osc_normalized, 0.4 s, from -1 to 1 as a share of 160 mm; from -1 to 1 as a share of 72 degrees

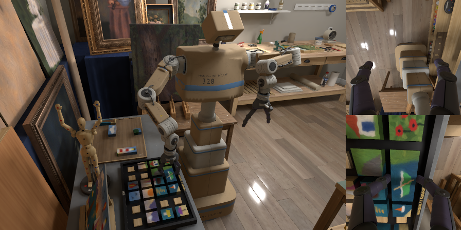R 411 -378 777, 1 0 -100, 1 100 0, 50, tips 0 -33 146, 0 33 147. L 396 105 1023, 0 0 -100, 0 -100 0, 126, tips 0 75 146, 0 -74 147. Base. Camera 1248 -594 1648, -83 23 -50, 25 97 2

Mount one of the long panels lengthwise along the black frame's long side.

[0.002, -0.001, 0.020, 0.000, 0.000, 0.000, 0.17, 0.000, 0.000, 0.000, 0.000, 0.000, 0.000, 0.000, 0.000, 0.000, 0.000, 0.000, 0.000, -1.00, 0.000, 0.000, 0.000, 0.000, 0.000, 0.000, 0.000, 0.000, 0.000]
